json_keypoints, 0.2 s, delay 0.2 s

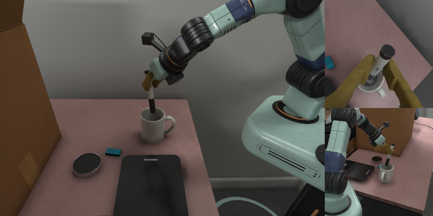R 402 236 200, 67 -8 -74, -9 -100 2, 15. Camera 26 606 464, 55 -62 -55, -74 -68 3
{"arm": {"points": [321.7, 245.4, 289.1, 403.1, 253.8, 199.6, 400.0, 218.8, 200.5]}}

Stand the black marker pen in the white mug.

{"arm": {"points": [321.9, 246.1, 227.1, 402.7, 247.2, 137.8, 400.9, 227.0, 138.3]}}
